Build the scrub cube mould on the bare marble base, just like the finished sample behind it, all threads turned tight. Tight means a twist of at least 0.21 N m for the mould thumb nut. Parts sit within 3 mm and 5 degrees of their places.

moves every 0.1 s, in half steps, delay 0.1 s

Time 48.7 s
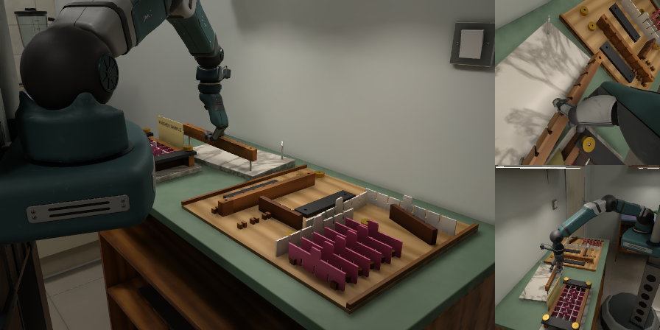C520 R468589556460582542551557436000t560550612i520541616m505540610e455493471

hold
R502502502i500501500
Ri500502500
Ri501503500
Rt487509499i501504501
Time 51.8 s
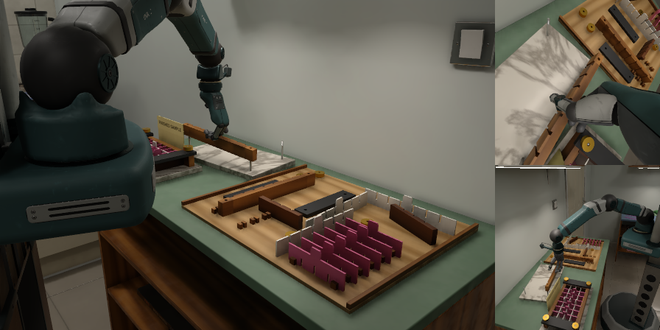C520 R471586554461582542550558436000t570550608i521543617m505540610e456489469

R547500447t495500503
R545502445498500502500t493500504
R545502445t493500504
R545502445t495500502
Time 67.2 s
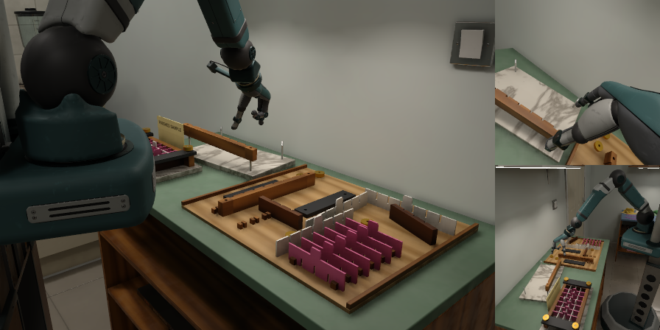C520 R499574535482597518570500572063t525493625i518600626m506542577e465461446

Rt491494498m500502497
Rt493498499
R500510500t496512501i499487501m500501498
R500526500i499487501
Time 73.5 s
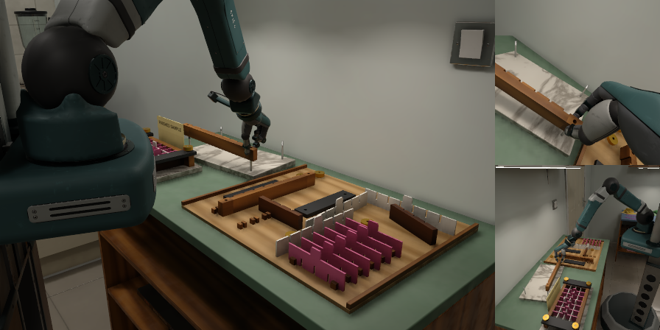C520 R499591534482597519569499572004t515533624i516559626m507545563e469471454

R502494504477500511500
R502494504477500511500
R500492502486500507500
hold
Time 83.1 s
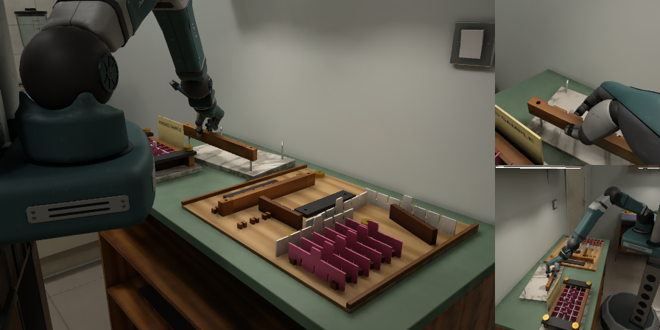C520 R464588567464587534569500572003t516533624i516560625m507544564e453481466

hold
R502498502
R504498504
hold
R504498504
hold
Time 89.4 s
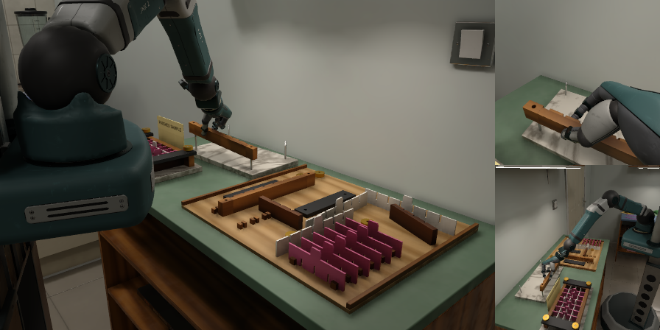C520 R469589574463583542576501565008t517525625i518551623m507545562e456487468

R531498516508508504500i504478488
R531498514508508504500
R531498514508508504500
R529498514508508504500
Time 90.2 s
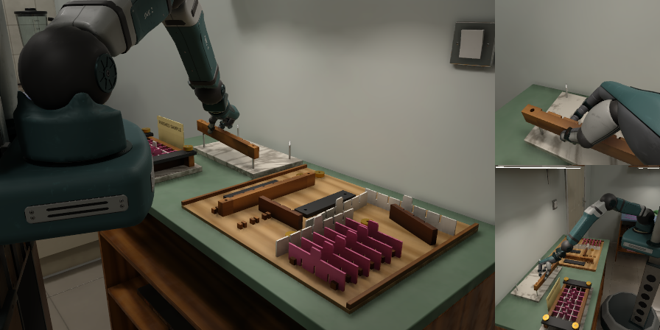C520 R475589579462577551581500559009t518523626i518549622m507545562e458491469

R522498505504504502500
R520498505504504502500
R518498505
R516498503
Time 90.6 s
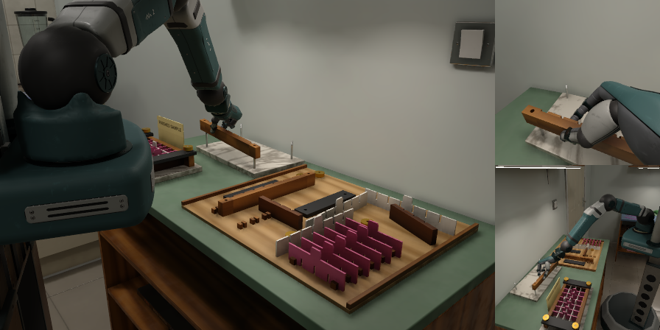C520 R476589579462576553582501557009t517523626i518549622m507545562e459492470

R514498501502502500500
hold
hold
R506498496500500500500t501532490i503484491
R502498492500498498500t500512498i501494497
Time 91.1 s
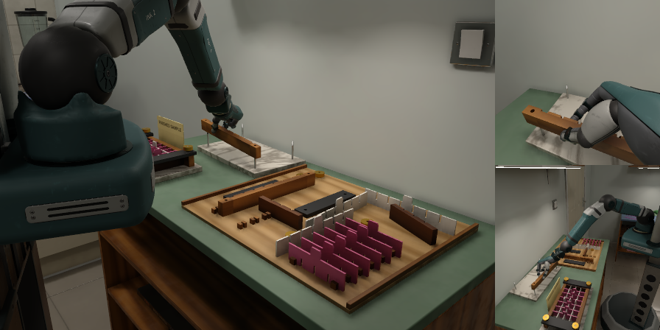C520 R477589580462576554582500557009t517523626i517549623m507545562e459492470

R500498492t500499500i500501500
R498498492500500500500t500496500i500502500
R498498494t500495499i500504500
Rt499490498i499519501m500499505
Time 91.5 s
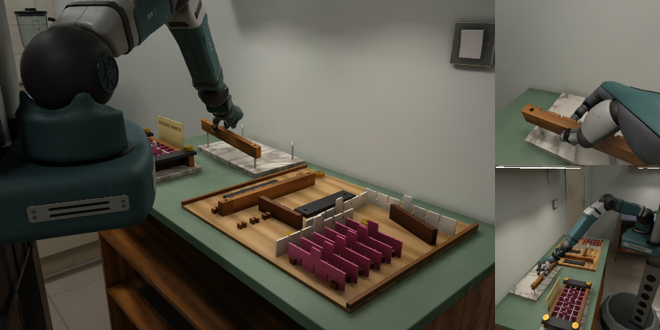C520 R477588578463576553582500557013t518521626i517553623m507545562e459491469

R496500500t498496499i498524501m500499504
Rt498500499i498517501m499499508
Rt498504500i499506501m499499507
Rm500500506
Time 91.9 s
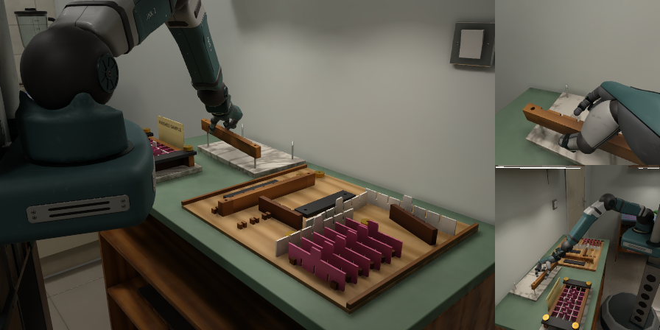C520 R476588578462576553582500558028t516516624i515574625m506544569e459490469

R502500500t499502500
Rm500500502
Rt500501500
hold
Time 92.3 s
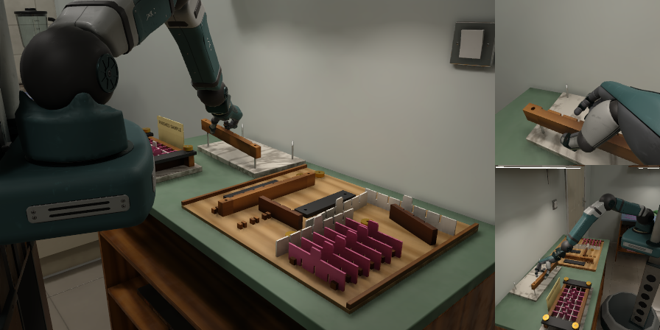C520 R476589578462576553582500558025t515519624i515574625m506543574e459491469

hold
R493498510498498500500
R487498519496494498500
R482498525496492496500
R480498527496492496500
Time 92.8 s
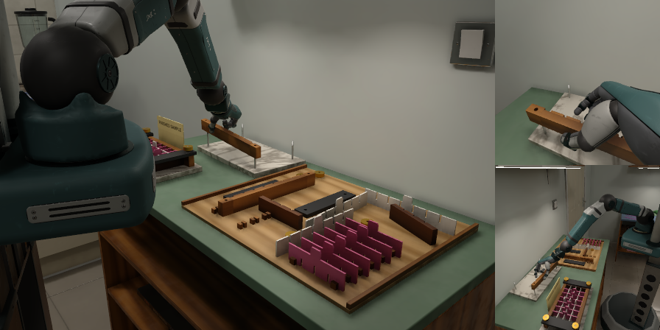C520 R475588581462577551580500560024t515519624i515574625m506543574e458493470

R482496527496494498500
R482496527496494498500
R482498527496494498500
R480498527496492496500
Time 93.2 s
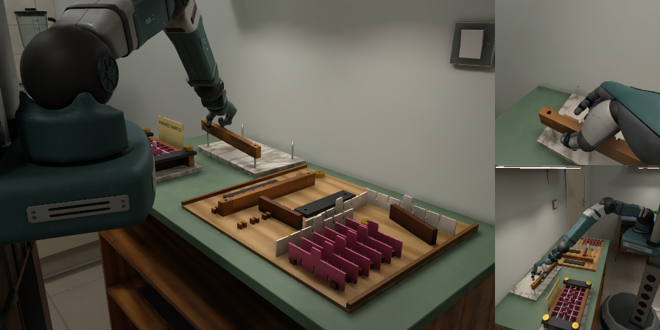C520 R471588587461580547577500563024t515519624i515574625m506543574e456497472

R482496527496492496500
R482498525496494496500
R484498525498494498500
R485498523498494498500
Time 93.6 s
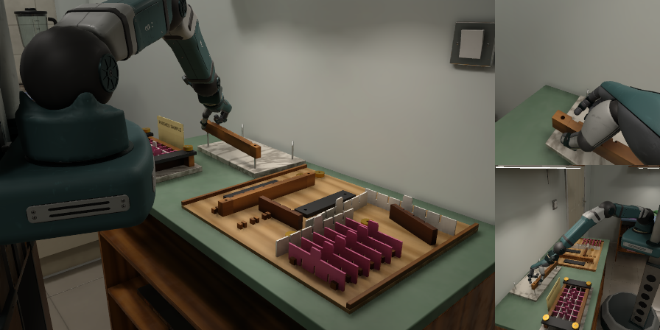C520 R467588592461582542574500567024t515519624i515574625m506543574e454502474

R489496513498496498500
R496498504
hold
hold
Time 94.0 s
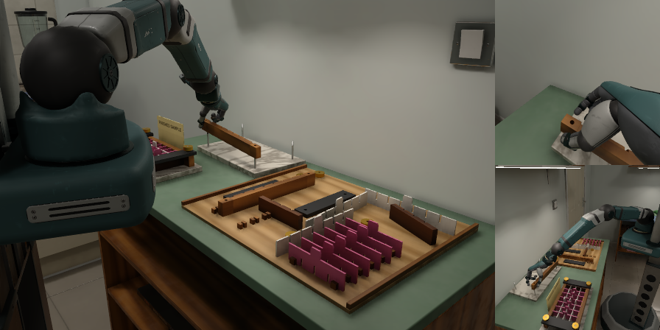C520 R465587594461583541572500569024t515519624i515574625m506543574e454504474

R504502502
R508504504
R512502507498500500500
R512500507
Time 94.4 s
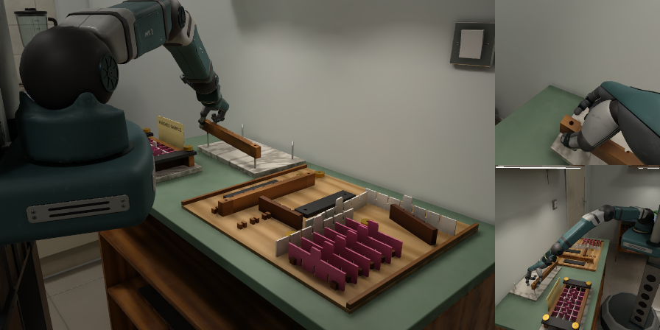C520 R466588595462583541573500569024t515519624i515574625m506543574e454506475

R510498507500500498500
R512500507500500498500t500504500
R512500507t500506500
R512500507t500509499
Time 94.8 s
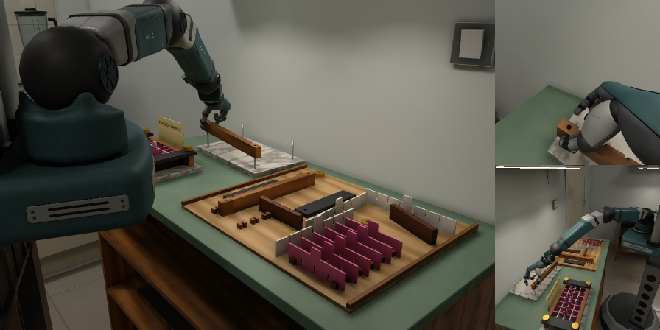C520 R468588596462584540572500569030t515513625i515574625m506543574e454508475

R513500509t499511499
R513500509500500498500t499514499
R513500509t499517499
R516500507t500521498
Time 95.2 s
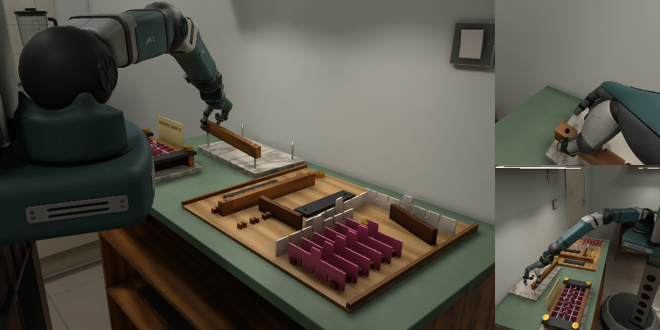C520 R469588597463584539572500569035t515508625i515574625m506543574e455511475

R518500507498502500500t500523498
R518500507t499526497
Rt498527496
Rt497528496
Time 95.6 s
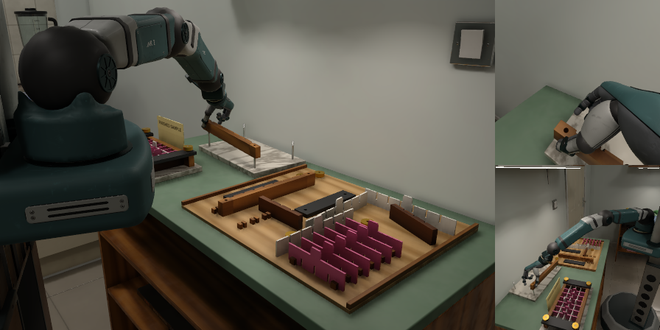C520 R470588598463585538573501569033t517510625i515574625m506543574e455513475

R510498503t497528495
Rt496526495
Rt495525494
hold
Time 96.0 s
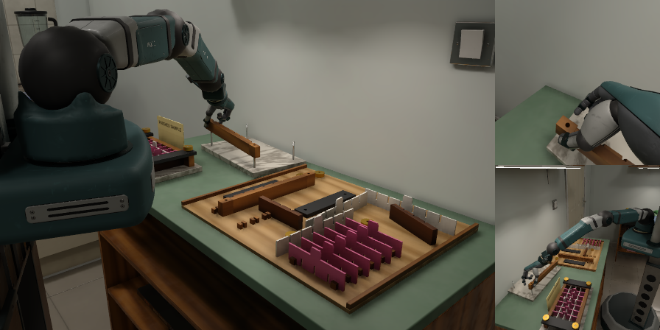C520 R470588598463585538573501569026t518517625i515574625m506543574e456513475

Rt495525494
R514496505t495525494
R514496507500500498500t495525493
R516496507t494526493
R518498507
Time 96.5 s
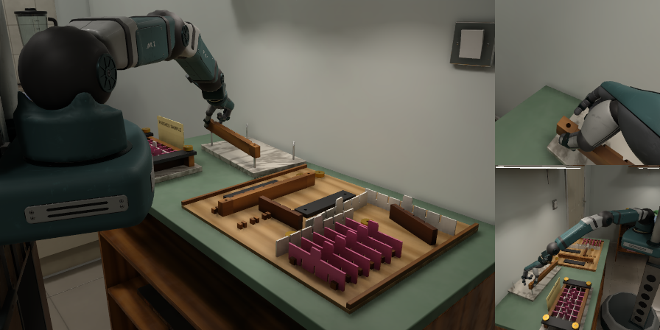C520 R470588599463585538572501569027t516516625i515574625m506543574e456515476

R519498509t495528493
R521498509t495530492
R521498509500500498500t495532492
R522498507t495534492
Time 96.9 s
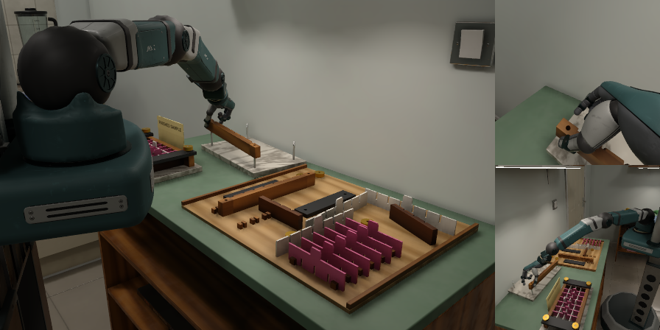C520 R471588599463585538572501569031t516512625i515574625m506543574e456517476

R522498505t495536491
Rt495538490
Rt495540490
Rt495541489
Rt495542489
Rt494542488
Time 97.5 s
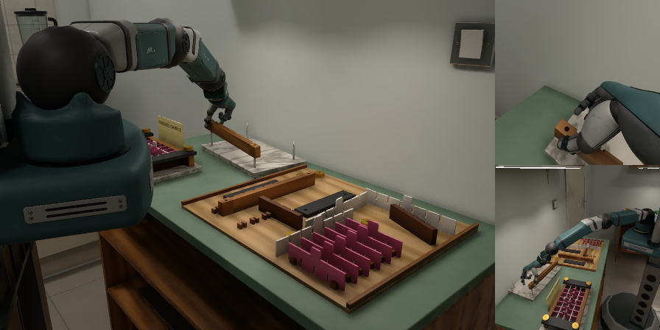C520 R471588599464585537572501569032t517511625i515574625m506543574e456518476

Rt494543488
Rt494543487
hold
Rt493544487
Rt493544486
hold
Rt493544486
hold
Rt492543486
hold
hold
Rt492543486
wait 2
R522500507t492543486
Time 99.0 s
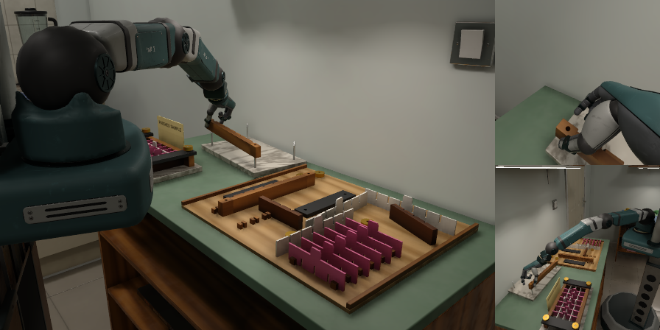C520 R471588599463585537572501569031t515512624i515574625m506543574e456518476

hold
hold
hold
Rt492544486
hold
hold
Rt492543487
Rt491543487
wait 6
Rt491543487
hold
hold
hold
hold
hold
Rt491542487
hold
hold
hold
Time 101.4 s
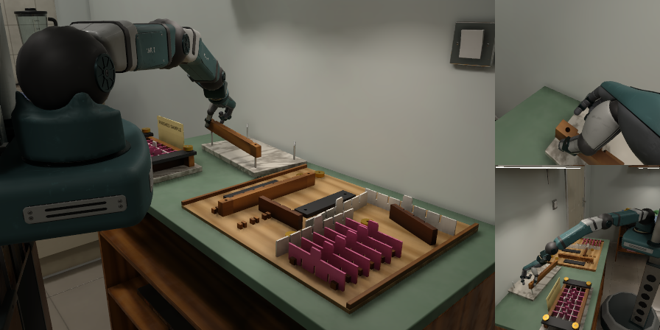C520 R472588600464585537573501569033t514510624i515574625m506543574e456518476

hold
Rt492542488
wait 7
Rt492542489
hold
hold
Rt492542489
hold
hold
hold
hold
Rt492543488
hold
hold
hold
R510502499510508507500t493543488
R507504490517514513500
R499502488513510511500
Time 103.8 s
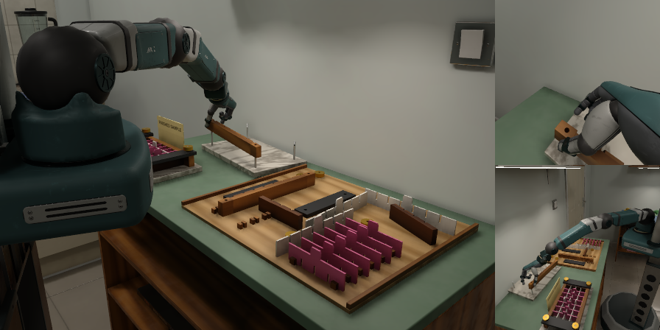C520 R472588599462582542575501566032t514511624i515574625m506543574e456512475

R493500488508502504500
R489494489
R489490487504500500500t496533489
R491490491504500502500t498528491
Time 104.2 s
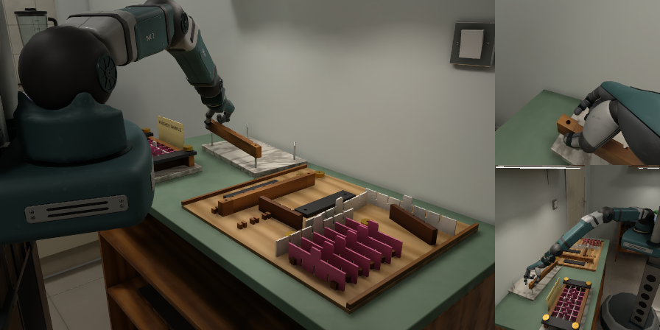C520 R469588596460579547577501564018t510525623i515574625m506543574e455506474

R494494494t500523492
R498496498t501519493
R500496500t502516495
Rt503513496
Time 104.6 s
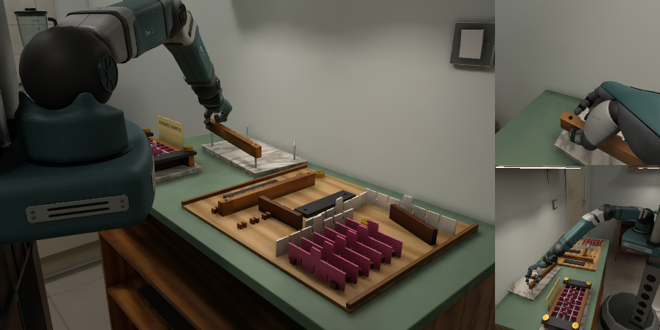C520 R468587595460578548577500564011t508532621i515574625m506543574e455504474

R502496502t503510497
Rt505508499i500499500m500500501
Rt507499502i500495500
Rt507496502
Rt505495502i500495500
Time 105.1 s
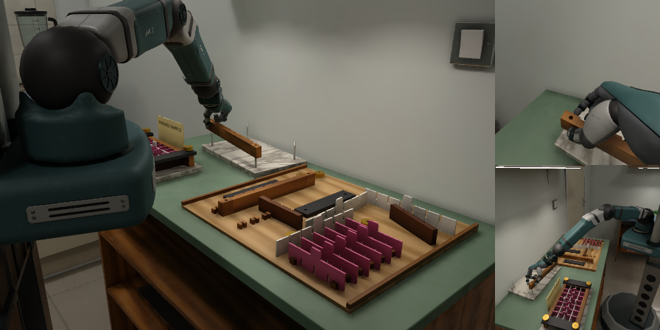C520 R468587595460578548577500564012t513530623i515571625m506543574e455504474

Ri500495500
R502500498i500495500
Ri500495500
Ri500495500
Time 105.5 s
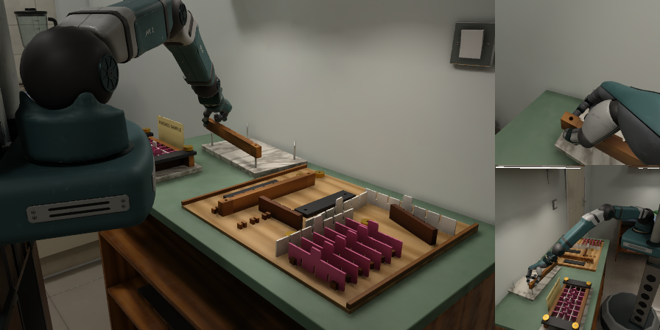C520 R468587595460578548577500564012t515527624i516565626m506543575e455504474

Ri500495500
Ri500495500
Ri500494500
Rt500505499i500496499m500500499
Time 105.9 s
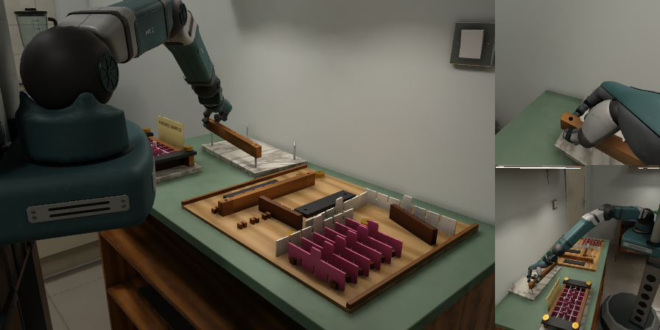C520 R468587595460578548577500564010t515527625i515560626m506543575e455504474

Rt501515496i502486495m500500497
R498500500t503526491i505476488
Rt503531487i506470484m500500497
Rm500500497
Rt503531487i506470484m500500497
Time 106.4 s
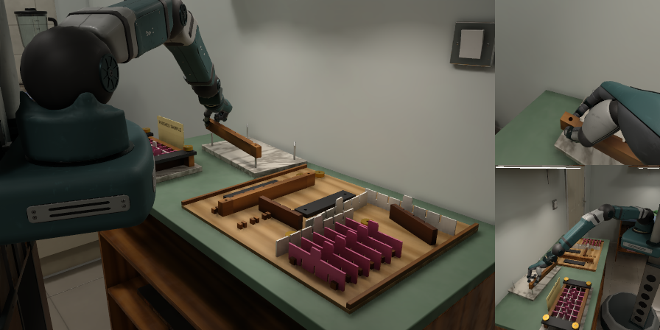C520 R468587595460578548577500564005t516531624i516558625m506544570e455504474

Rm500500497
Rm500500497
hold
Rm500500497
hold
R496496498m500500497
hold
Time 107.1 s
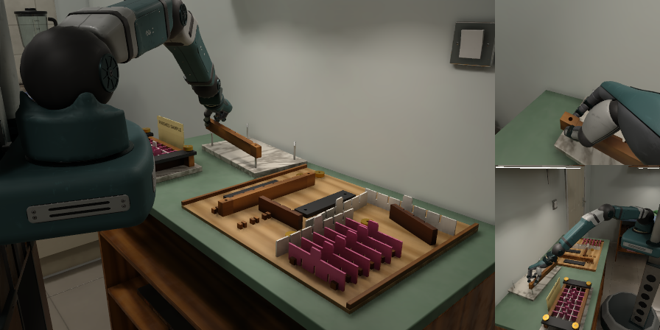C520 R468587595460578548577500564005t516531624i516558625m506544565e455504474

hold
R496500500m500501498
R496504500
R494506498
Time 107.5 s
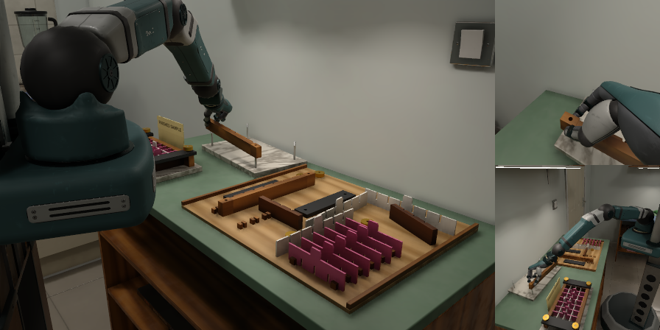C520 R468587595460578549577500564005t516531624i516558625m507545563e455504474

R496508500
R496510500500500500500
R496512498
R496514500
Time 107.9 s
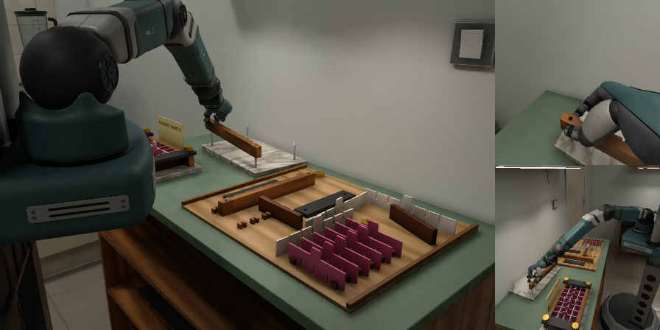C520 R468587595460577549577500564005t516531624i516558625m507545562e455504474

R496516500
R496518500
R496520500
hold
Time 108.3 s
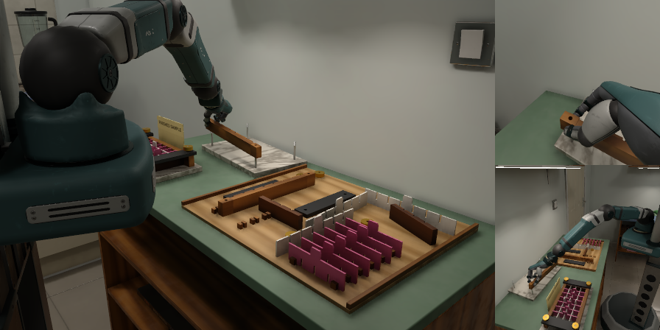C520 R468588595460577550577499564005t516531624i516558625m507545562e455505474

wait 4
R494522500
R494524500
R494526500
R496528498
R496530498
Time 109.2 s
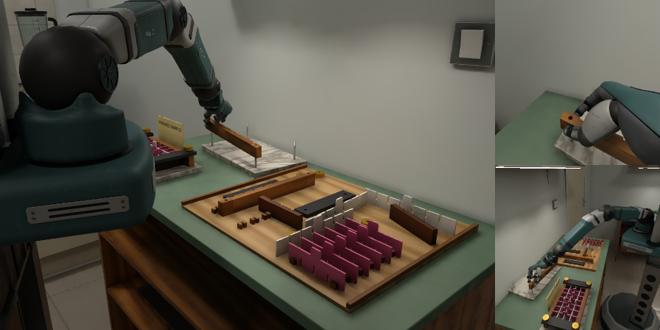C520 R468588595460577550577499564005t517531624i516558625m507545562e455505474

R494530498
R494530500
R494530498
hold
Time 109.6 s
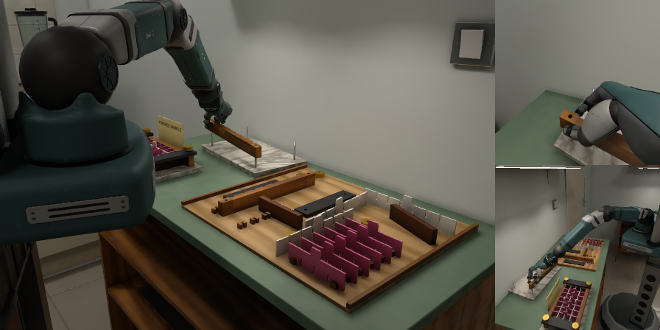C520 R468589595460577550577499564005t518531624i516558625m507545562e455506475

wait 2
R492530498
R488530495
R486530493498500502500
R484530493
R485530491
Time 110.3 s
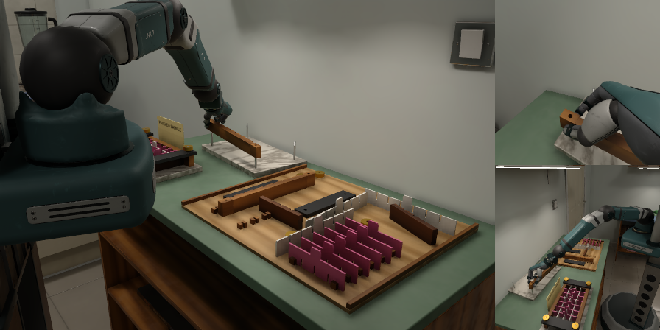C520 R468589595460576551577499564005t518532624i516558625m507546562e455505474

R483530489498500502500
R481532489
R481532489
R479532489
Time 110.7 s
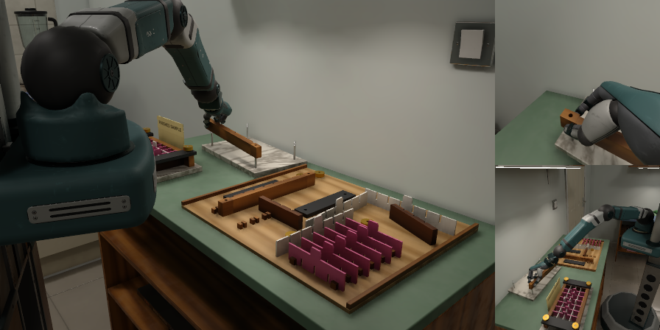C520 R467589595460576551577498564005t518534623i516560625m506547562e454505474

hold
hold
hold
R486528495
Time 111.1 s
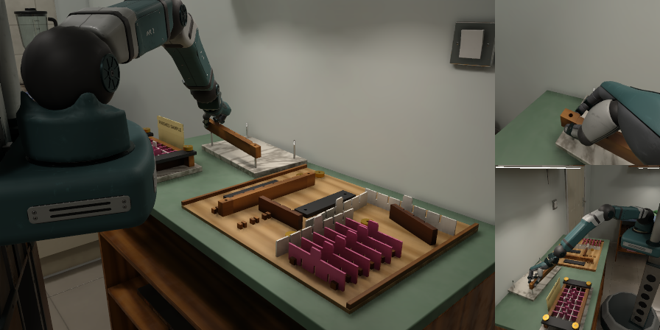C520 R467589594460576551577498564005t518534623i516561625m506547562e454504474

R492524498
R494518498496500502500
R496512500496500500500
R498508502
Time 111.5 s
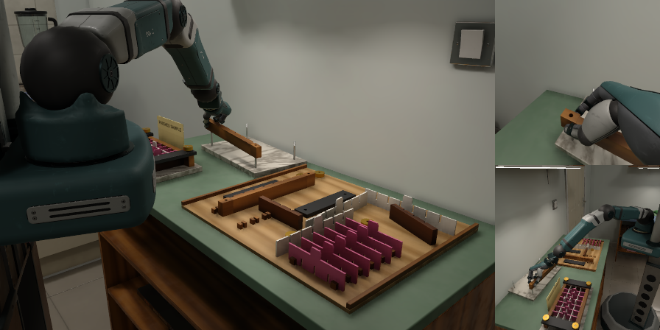C520 R467589595460577550577499564004t517534623i516560625m507546562e454505474

R498504502
R498500502
R498500502
R498500500
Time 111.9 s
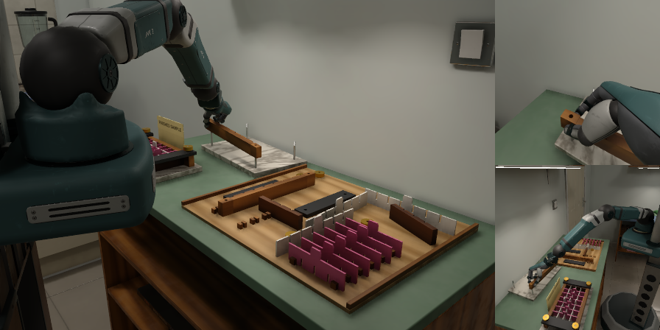C520 R467589595460577549577499564004t517533624i516559625m507545562e454505474

R498500500
hold
Rt502530486i506470485
Rt501523491i504477490
R498500500t500508498i501492498
Rt500499500i500501500
R496500500t500497500i500503500
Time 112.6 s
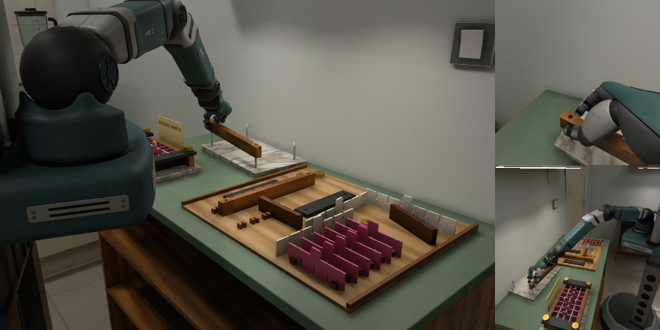C520 R468588595460577549577499564007t517530624i516560625m507545562e455505474

Rt500496500i500505500
Rt499487500i500515500m500499505
Rt498489500i499515500m500499504
Ri499510500m500499508
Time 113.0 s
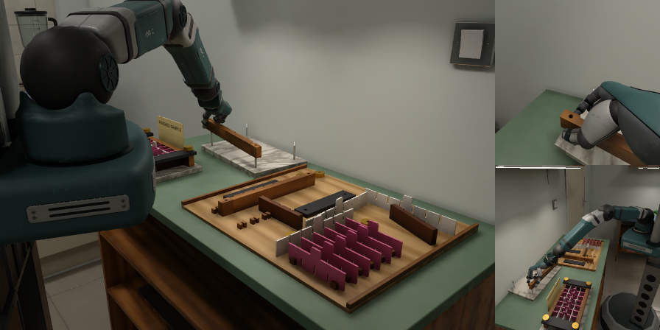C520 R467588595460577549577500564023t516520624i516573625m507544565e454504474

Rt499498500i500503500m500499508
Rm500500508
Ri500499500m499501508
Rm499501506
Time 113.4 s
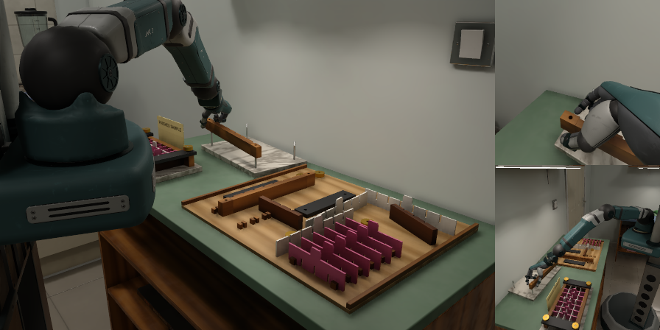C520 R467588595460577549577499564026t515518624i515576625m507543572e454504474

Rm499501506
R498508502
Rm500502505
R496506502
R496490502
R498470500498500500500
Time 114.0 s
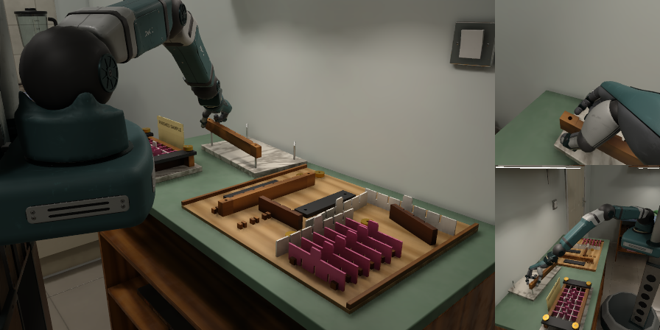C520 R468587595460577549577499564026t515518624i515575625m506543575e455503474

R501452490494496496500m500501501
R508444474487492491500m500500499
R519448453477486483500m500500498
R528460434467478478500m500500498
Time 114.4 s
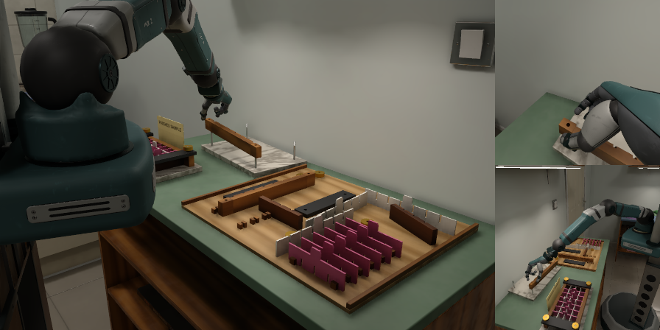C520 R469578591462582542575500567026t515518624i515575625m506544577e455492471

R531466422461472476500m500499498
R531468422459470477500m500499498
R533470422459468479500
R533472426463468482500
